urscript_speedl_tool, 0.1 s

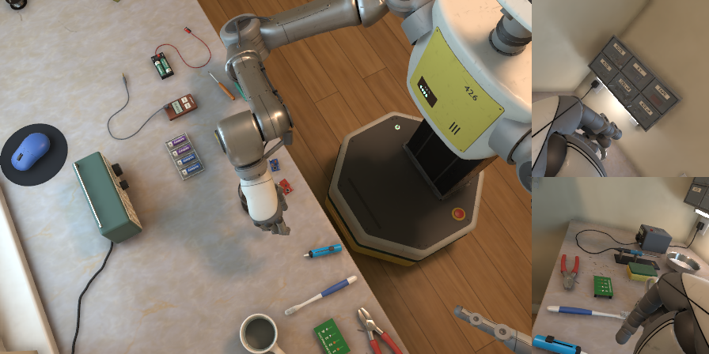R 14 981 251, 33 94 -6, 6 -8 -99, 22, tips 14 24 134, 16 77 136, 7 47 80, -11 43 71. L 263 732 -22, -94 25 23, 22 -7 97, 104, tips 9 10 133, 25 -112 135, 6 -113 135, -11 -113 131. Camera 1864, -3 94 33, 100 3 0

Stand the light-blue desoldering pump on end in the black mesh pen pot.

speedl(in_tool([0.024, 0.039, 0.085, 0.40, -0.22, -0.40]), a=5) # right
rq_move(202) # right
set_thumb([0.000, 0.000, 0.000]) # right
set_index([0.000, 0.000, 0.000]) # right
set_middle([0.000, 0.000, 0.000]) # right
set_ring([0.000, 0.000, 0.000]) # right
speedl(in_tool([0.000, 0.000, 0.000, 0.00, 0.00, 0.00]), a=5) # left
rq_move(0) # left
set_thumb([0.000, 0.000, 0.000]) # left
set_index([0.000, 0.000, 0.000]) # left
set_middle([0.000, 0.000, 0.000]) # left
set_ring([0.000, 0.000, 0.000]) # left
